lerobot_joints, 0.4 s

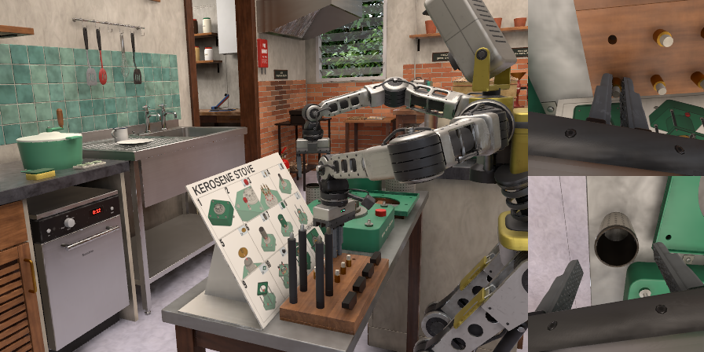R joints 107 13 -124 56 -59 77 107, 576 -129 895, -1 0 -100, -95 -30 1, 83. L joints 82 74 -97 119 81 -78 29, 359 314 800, 0 0 -100, 30 96 0, 11. Torso joints 334. Base. Camera 35 1324 1207, 44 -87 -20, -90 -44 -4
{"right_j1.pos": 106.8, "right_j2.pos": 13.0, "right_j3.pos": -123.6, "right_j4.pos": 55.9, "right_j5.pos": -59.1, "right_j6.pos": 76.8, "right_j7.pos": 106.7, "right_grip.pos": 75, "left_j1.pos": 82.2, "left_j2.pos": 74.0, "left_j3.pos": -97.2, "left_j4.pos": 118.8, "left_j5.pos": 81.0, "left_j6.pos": -78.2, "left_j7.pos": 28.6, "left_grip.pos": 10, "t1.pos": 333.7, "forward.pos": 0.0, "left.pos": 0.0, "turn_left.pos": 0.0}

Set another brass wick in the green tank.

{"right_j1.pos": 106.7, "right_j2.pos": 13.0, "right_j3.pos": -123.6, "right_j4.pos": 55.8, "right_j5.pos": -59.0, "right_j6.pos": 76.8, "right_j7.pos": 106.6, "right_grip.pos": 75, "left_j1.pos": 85.5, "left_j2.pos": 72.8, "left_j3.pos": -94.0, "left_j4.pos": 120.6, "left_j5.pos": 84.8, "left_j6.pos": -83.6, "left_j7.pos": 31.4, "left_grip.pos": 0, "t1.pos": 333.7, "forward.pos": 0.0, "left.pos": 0.0, "turn_left.pos": 0.0}
